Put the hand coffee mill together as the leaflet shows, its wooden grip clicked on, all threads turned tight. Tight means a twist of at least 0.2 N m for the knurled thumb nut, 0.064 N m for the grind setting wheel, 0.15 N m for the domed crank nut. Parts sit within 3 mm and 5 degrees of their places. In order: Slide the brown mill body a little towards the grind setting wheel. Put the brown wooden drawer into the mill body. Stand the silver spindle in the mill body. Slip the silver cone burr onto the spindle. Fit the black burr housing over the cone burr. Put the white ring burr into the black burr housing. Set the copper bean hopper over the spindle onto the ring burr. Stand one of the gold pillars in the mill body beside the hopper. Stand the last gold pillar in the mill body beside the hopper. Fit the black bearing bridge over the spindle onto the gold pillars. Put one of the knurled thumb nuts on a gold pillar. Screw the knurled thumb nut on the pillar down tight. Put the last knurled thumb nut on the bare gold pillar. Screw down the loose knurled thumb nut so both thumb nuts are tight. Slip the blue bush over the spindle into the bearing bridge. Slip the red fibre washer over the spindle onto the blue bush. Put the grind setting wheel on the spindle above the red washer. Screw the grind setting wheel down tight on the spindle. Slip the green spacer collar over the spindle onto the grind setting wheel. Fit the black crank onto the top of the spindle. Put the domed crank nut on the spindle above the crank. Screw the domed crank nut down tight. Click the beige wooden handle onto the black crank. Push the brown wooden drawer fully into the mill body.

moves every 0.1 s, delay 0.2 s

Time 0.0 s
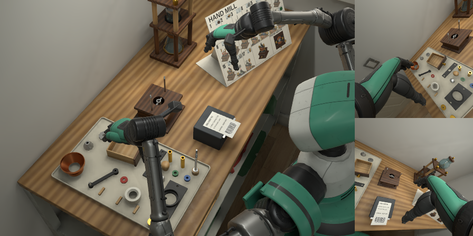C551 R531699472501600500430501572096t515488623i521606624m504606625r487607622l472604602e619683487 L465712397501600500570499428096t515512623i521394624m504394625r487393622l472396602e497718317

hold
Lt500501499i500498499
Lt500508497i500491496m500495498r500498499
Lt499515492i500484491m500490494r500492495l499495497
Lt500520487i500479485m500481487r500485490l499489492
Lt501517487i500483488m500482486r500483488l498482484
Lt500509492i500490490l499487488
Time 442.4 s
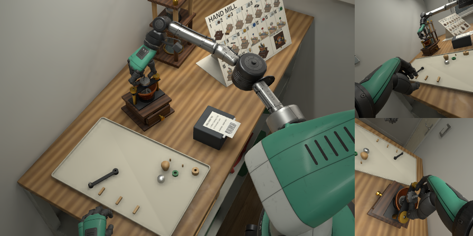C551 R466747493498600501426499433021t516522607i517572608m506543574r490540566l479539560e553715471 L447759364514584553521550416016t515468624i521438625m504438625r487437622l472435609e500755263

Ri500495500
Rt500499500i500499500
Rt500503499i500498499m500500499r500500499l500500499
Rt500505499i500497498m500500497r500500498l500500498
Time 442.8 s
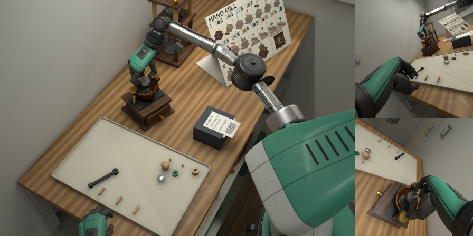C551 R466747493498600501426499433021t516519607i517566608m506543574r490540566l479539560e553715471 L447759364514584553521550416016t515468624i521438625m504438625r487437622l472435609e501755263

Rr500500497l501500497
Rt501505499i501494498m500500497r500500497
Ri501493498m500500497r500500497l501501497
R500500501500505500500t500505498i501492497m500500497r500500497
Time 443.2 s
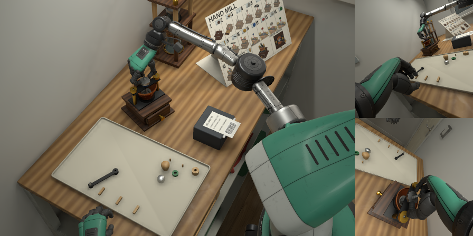C551 R467747493498600501426499433018t516522607i517567608m506543571r490540563l479539557e553715471 L447759364514584553521550416016t515468624i521438625m504438625r487437622l472435609e501755263

R500502501500517499500t500505498i501491496m500500497r500500497l500500498
R501503502500532500500t500506498i502490496m500500497l500500498
R501502502500544500500m500500497r500501498l500500498
R501502502500552501500e540497511
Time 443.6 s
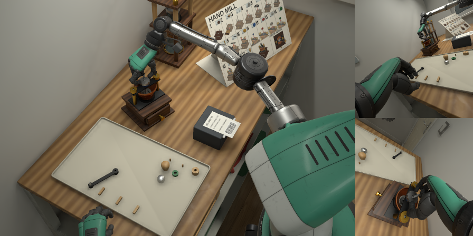C551 R467747493500600501417500445018t517523607i517568608m506544568r491540560l479540554e560715475 L447759364514584553521550416016t515468624i521438625m504438625r487437622l472435609e501755263

R501502501500555501500t501506497m500501497r499501498l500501498
R501502500500555501500
R500502500500556501500
R500501500500558501500m500501499r500501499l500501499
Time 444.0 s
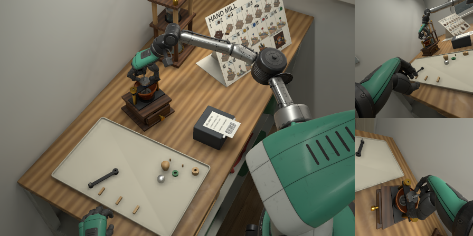C551 R467747493501600501403501523018t516523607i518568608m506544564r490541558l479541552e572714478 L447759364514584553521550416016t515468624i521438625m504438625r487437622l472435609e501755263

R500501500501558501500e477483490
R500501500501558500500
R500501499500558500500r500501499
R500501499500558500500
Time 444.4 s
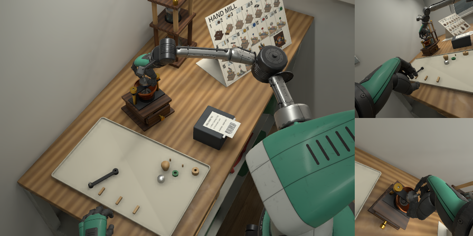C551 R468747493501600500441500581019t517523607i517568609m506545563r490542557l478541551e565708474 L447759364514584553521550416016t515468624i521438625m504438625r487437622l472435609e501755263

R500501499500558500500e449491470
R500501498500556500500
R500502498500549499500
R500502498500537499500t500504498i501493497
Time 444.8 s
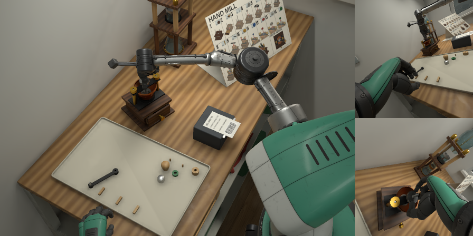C551 R468747493501600499518501598019t516523607i517568609m506545563r490543556l478542551e546705464 L447759364514584553521550416016t515468624i521438625m504438625r487437622l472435609e501755263

R500502498500521499500t500501499i500498499
R500502499500508500500t500499500i500501500
Rt500498500i500501500
Rt500497500i500502500
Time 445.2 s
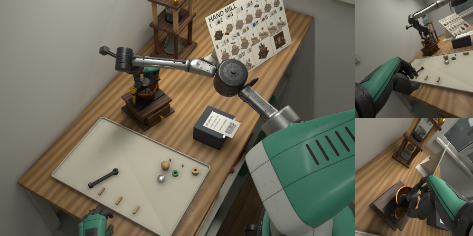C551 R468747493501600500558500581019t516523607i517568608m506545563r490543556l478542551e535707456 L447759364514584553521550416016t515468624i521438625m504438625r487437622l472435609e501755263

Rt500497500i500503500
Rt499495500i499508500m500499502r500499502l500499501
Rt500497500m500498506r500499504l500499503
Rt500499500i499504500m500498507
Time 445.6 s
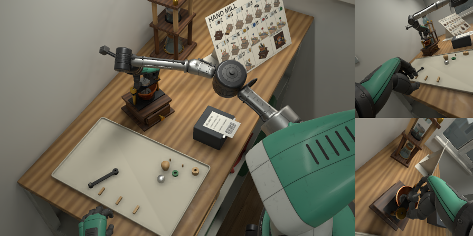C551 R468748492501600499558500581025t516519607i517572608m506545563r490542556l478541551e535707456 L447759364514584553521550416016t515468624i521438625m504438625r487437622l472435609e501755263

Rm500499507r500499506l501499505
R500499500500497500500m500500505
R500497501500485500500i500499500m500501504r500499505l500500503
R500496501500471500500r500500502l500500502e529489521
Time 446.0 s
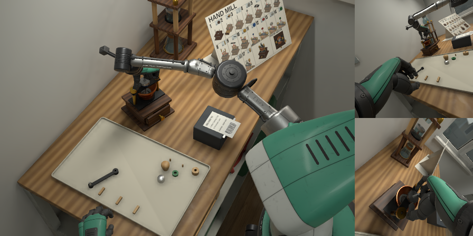C551 R468748492501600499557500582027t516518607i516577608m506543572r490541563l479540556e536707456 L447759364514584553521550416016t515468624i521438625m504438625r487437622l472435609e501755263

R501497502500457500500r500500502l500500502
R501498502500448499500
R500499502500444499500
R499500501500443500500l501499501e548509526
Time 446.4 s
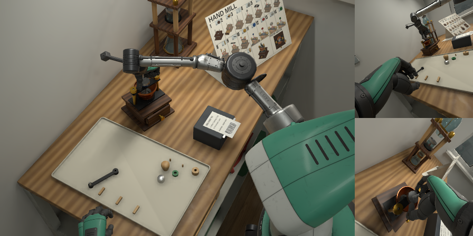C551 R468747493502600500506500600027t516518607i516576608m506544574r490540566l478540559e550705467 L447759364514583553521550416016t515468624i521438625m504438625r487437622l472435609e501755263

R500500501500442500500
R500500500500442500500
R500499501500443500500
R500500501500443500500
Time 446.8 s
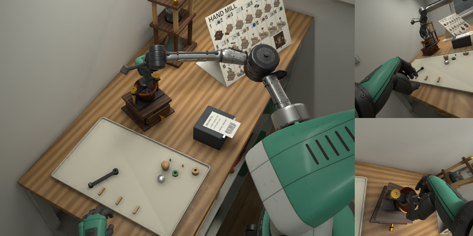C551 R467747493502600501431501572027t516518607i516576608m506544574r490540566l479539560e568710476 L447759364514584553521550416016t515468624i521438625m504438625r487437622l472435609e501755263

R499500501500444500500e506509503
R499501501499445500500
R499500500499445500500
R499500499499446500500
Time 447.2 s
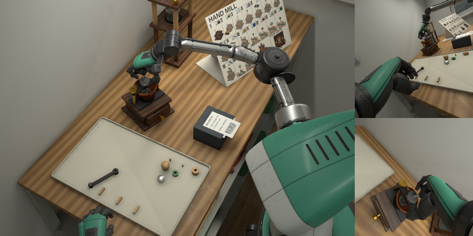C551 R467747493501600503401501511027t516518607i516576608m506544574r490540566l479539560e571714478 L447759364514584553521550416016t515468624i521438625m504438625r487437622l472435609e500755263

R499500499499452500500
R499501498499461500500
R500501498500476500500
R500500499
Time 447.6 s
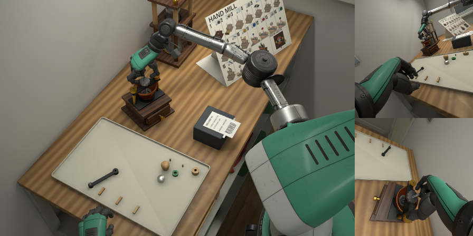C551 R467747493499600501417500444027t516518607i516576608m506544574r490540566l479539560e556715473 L447759364514584553521550416016t515468624i521438625m504438625r487437622l472435609e500755263

hold
hold
Rt500503500i500497500
R500500500499502500500t501505500i501495500
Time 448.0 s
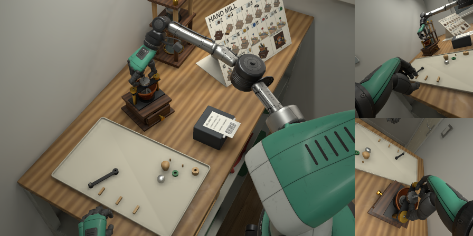C551 R467747493499600501426500433027t516518607i516576608m506544574r490540566l479539560e553715471 L447759364514584553521550416016t515468624i521438625m504438625r487437622l472435609e500755263

R500501500499508500500i501495500e512497505
R501502501500516500500i501494500
R501501501500525500500t500499500i500495500
R501500501500529501500t500496500i501495500
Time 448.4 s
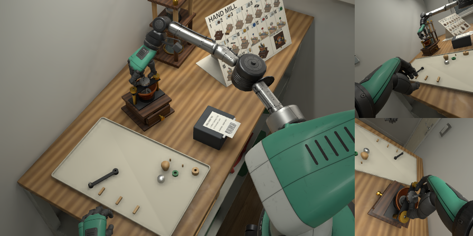C551 R466748493499600501421500438020t517522607i517571608m506544574r490540566l479539560e557715473 L447759364514584553521550416016t515468624i521438625m504438625r487437622l472435609e501755263

R500500501500527501500t500500499i500498498
R501500501500522500500t500502499i500498498m500500499r500500499l500500499
R501500501500513500500t500502500i499500500
Rt500499501i500502502m500500501r500500501l500500501
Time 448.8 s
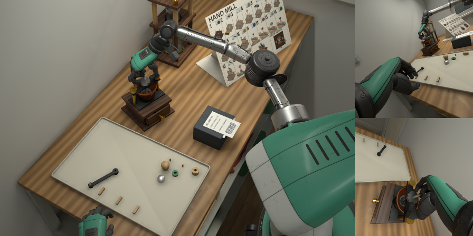C551 R467748493500600501403500474019t516521606i517567607m506544574r490540566l479539560e567715477 L447759364514584553521550416016t515468624i521438625m504438625r487437622l472435609e501755263

Ri500502501m500500501r500500501l500500501
R500500500t500497500i500503500
Rt499497500i499503500
Rt499496500i499504500
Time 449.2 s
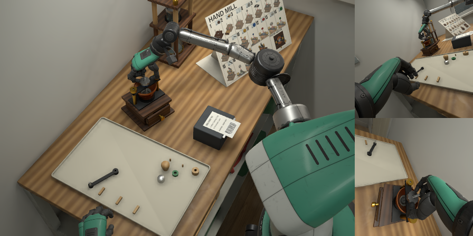C551 R467748493500600501402500479022t516520607i517570608m506544574r490540566l479539560e568715477 L447759364514584553521550416016t515468624i521438625m504438625r487437622l472435609e501755263

Rt500498500i499506500
Rt501501500i500504500
hold
hold
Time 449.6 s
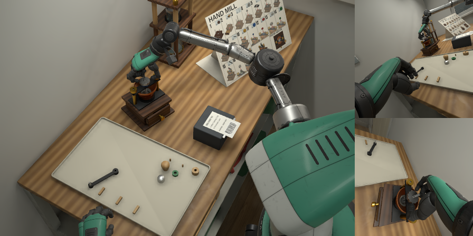C551 R467748493500600501402500478028t516517607i516576608m506544574r490540566l479539560e568715477 L447759364514584553521550416016t515468624i521438625m504438625r487437622l472435609e501755263

R500498500i500500499
R500497500
hold
hold
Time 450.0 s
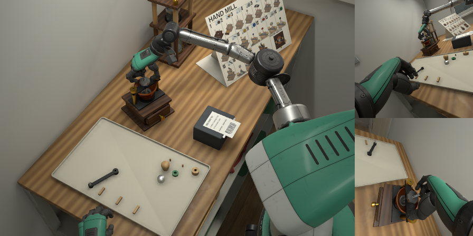C551 R467747493500600501402500478026t517518607i516576607m506544574r490540566l479539560e568715477 L447759364514584553521550416016t515468624i521438625m504438625r487437622l472435609e501755263

R501499500
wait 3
Rt500505499i500495500
hold
Ri500495500
Ri500495500
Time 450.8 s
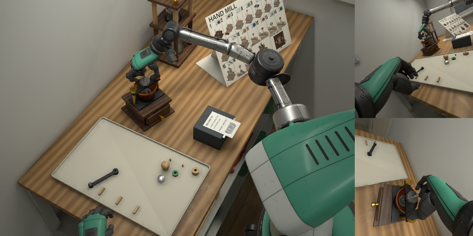C551 R467747493500600501402500478023t517521607i517573607m506544574r490540566l479539560e568715477 L447759364514584553521550416016t515468624i521438625m504438625r487437622l472435609e501755263

Ri500495500
Rt500501500i500495500
Rt501503500i501495500
Rt501504500i500501500
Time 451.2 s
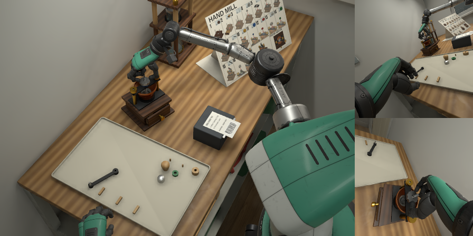C551 R467747493500600501402500478017t517524606i517567608m506544574r490540566l479539560e568715477 L447759364514584553521550416016t515468624i521438625m504438625r487437622l472435609e501755263

Rt501504501i500501500
R501500500t500504500
Rt500503500
R500501500t500503500
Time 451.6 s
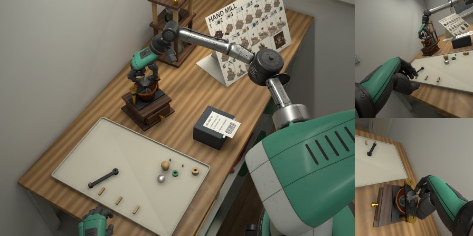C551 R467747493500600501402500478013t518528606i517568608m506544574r490540566l479539560e568715477 L447759364514584553521550416016t515468624i521438625m504438625r487437622l472435609e501755263

R500504500
R500505500t500502500
R500507500
R500508500
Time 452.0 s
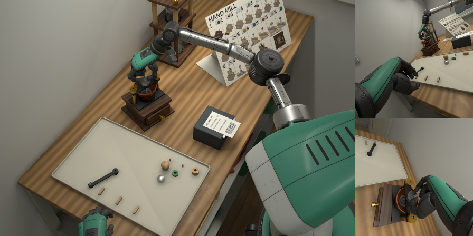C551 R467747493499600501402499478010t517531605i517568608m506544574r490540566l479539560e568715477 L447759364514584553521550416016t515468624i521438625m504438625r487437622l472435609e501755263

R500508501t500501501
hold
R499508501t501500500i501495498r500500499l500500499
R499509501t501500501m500500499r500500498
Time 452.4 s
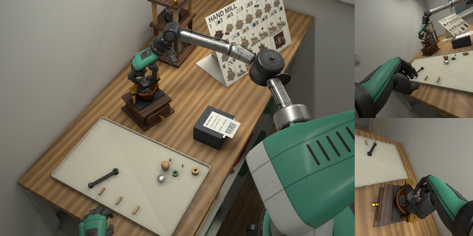C551 R467748493499600501402499478009t517533604i517569608m506544574r490540566l479539560e568715477 L447759364514583553521550416016t515468624i521438625m504438625r487437622l472435609e501755263

Rm500500498l500501498
Rr500500498
hold
Rt501501501i500496499m500500498l500500499
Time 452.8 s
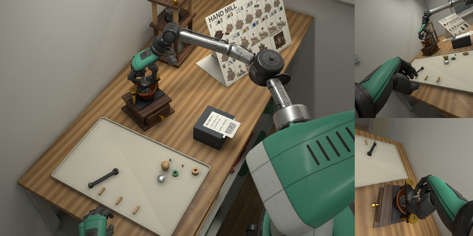C551 R467748493499600501402499478008t517533603i518567607m506544572r490540564l479540558e568715477 L447759364514583553521550416016t515468624i521438625m504438625r487437622l472435609e501755263

R500509501500504500500t501502501i500495499r500500499
R501509502500510500500
R501508502500515499500t501503501i501494498r500501499l501500499
R501509502500517499500
R501509502500518500500t501504501i501492498m500500499r500501499
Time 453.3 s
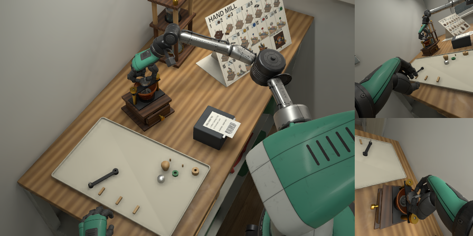C551 R467748493499600501401499490007t517534603i517566607m506544571r490540563l479540557e570716477 L447759364514583553521550416016t515468624i521438625m504438625r487437622l472435609e501755263

R501509502499518500500
R501509502499517499500t502505500i502491497m500500499l500500499
R501510502500517499500
R501510501500517499500t502506499i502490496m500500499r499500499
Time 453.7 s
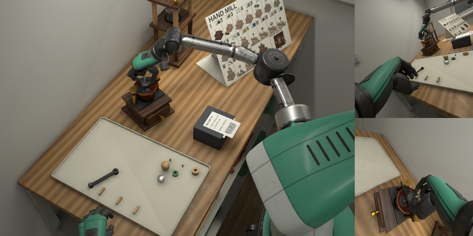C551 R467748493499600501401499514006t516534603i518566607m506544570r491541562l479540556e572715478 L447759364514583553521550416016t515468624i521438625m504438625r487437622l472435609e501755263

R501510501500517499500
R501509501500517499500t502507499i501489495m500500499
R501509501500518499500
R501510501499518500500t503508499i502488495m500500499r500500499l500501499
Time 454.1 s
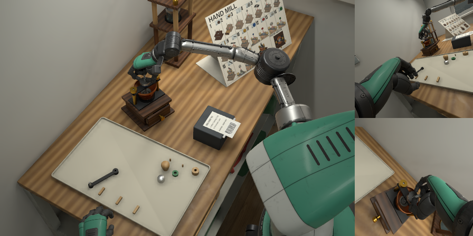C551 R467748493500600502407499537006t516534603i518566607m506544569r490541561l479540556e572715478 L447759364514583553521550416016t515468624i521438625m504438625r487437622l472435609e501755263

R501510501500517500500
R501510501500513499500t503509498i502487494
R501510500500507499500
Rt503510497i502485493m500500499r500500499
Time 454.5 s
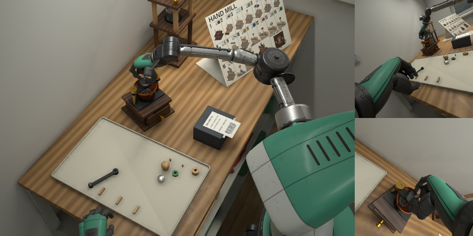C551 R467748493499600502417499556006t517534603i518566607m507544568r490541561l478541555e571714478 L447759364514584553521550416016t515468624i521438625m504438625r487437622l472435609e501755263

hold
Rt503511497i503484493l501500499
R500510500500504499500
R500510500499511499500t502512496i502483491m500500499r500501499
R500510500499515499500
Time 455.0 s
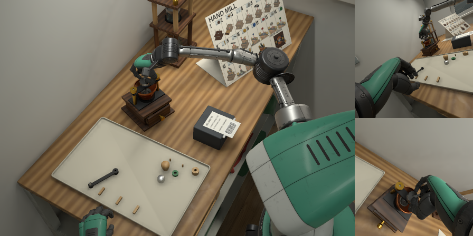C551 R467748493499600502420498560006t517534603i519566607m507544567r490541560l479541554e571714477 L447759364514584553521550416016t515468624i521438625m504438625r487437622l472435609e501755263

R500510500500517499500t503514496i502482491
R501509500500518499500
R501510500500518499500t504515495i504481490r500500499l500500499
R500510500499518499500
